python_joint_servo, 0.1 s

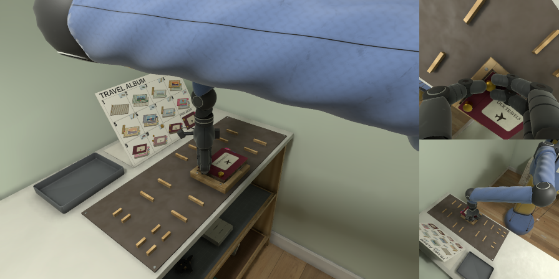R joints 95 5 114 99 65 1 -121, 592 -703 43, 0 0 -100, 32 -95 0, 7, tips 0 -17 158, 15 13 160, -15 13 159. Torso joints 747. Base. Camera 358 16 633, 24 -81 -53, -96 -29 0
arm.servo_j([1.662, 0.082, 1.987, 1.722, 1.139, 0.021, -2.117])
arm.gripper.move(0.007)
arm.move_thumb(0.000, -0.017, 0.158)
arm.move_index(0.015, 0.013, 0.160)
arm.move_middle(-0.015, 0.013, 0.159)
torso.move(0.747)
base.move(0.000, 0.000, 0.000)

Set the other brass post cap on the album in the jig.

arm.servo_j([1.704, 0.101, 2.040, 1.724, 1.075, 0.054, -1.698])
arm.gripper.move(0.000)
arm.move_thumb(0.000, -0.013, 0.157)
arm.move_index(0.015, 0.010, 0.158)
arm.move_middle(-0.015, 0.010, 0.158)
